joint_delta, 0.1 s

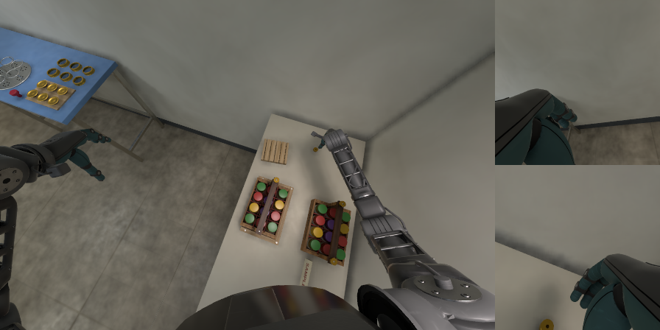R joints 9 30 -8 80 1 -64 58, 543 -475 939, 0 1 -100, 67 -74 -1, 42, tips 15 18 124, 24 76 125, 6 75 125, -10 40 66. L joints 8 61 8 130 56 -89 31, 461 363 1290, 0 0 -100, -100 0 0, 96, tips 15 12 123, 21 -106 124, 4 -106 125, -13 -107 122. Torso joints 585. Base. Camera 213 -10 1722, 33 -6 -94, -18 -98 0

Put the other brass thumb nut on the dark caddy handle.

R540489479375498600490499t500500500i501500500m500500500r500500500 L499500501500500500500500
